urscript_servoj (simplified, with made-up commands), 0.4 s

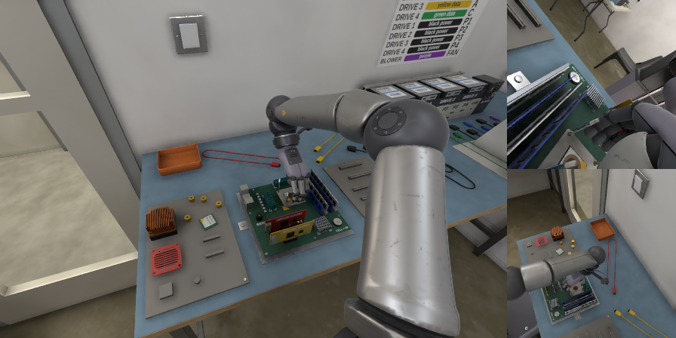R joints 138 40 14 76 146 104 12, 419 -341 43, 0 0 -100, -98 19 0, 48, tips 13 9 105, 17 69 105, 3 71 106, -11 72 102. Torso joints 653. Base. Head -30 42. Camera 123 -44 476, 64 -37 -67, -50 -87 0
servoj([2.4018, 0.6899, 0.2375, 1.3203, 2.5420, 1.8106, 0.2055])
rq_move(102)
set_thumb([0.013, 0.009, 0.105])
set_index([0.017, 0.069, 0.105])
set_middle([0.003, 0.071, 0.106])
set_ring([-0.011, 0.072, 0.102])
set_torso([0.653])
set_base([0.000, 0.000, 0.0000])
set_head([-0.5248, 0.7324])

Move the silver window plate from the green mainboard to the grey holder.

servoj([2.3659, 0.6957, 0.2409, 1.3301, 2.5352, 1.7683, 0.2071])
rq_move(94)
set_thumb([0.013, 0.008, 0.105])
set_index([0.017, 0.071, 0.105])
set_middle([0.003, 0.072, 0.106])
set_base([0.000, 0.000, -0.0001])
set_head([-0.5269, 0.7324])
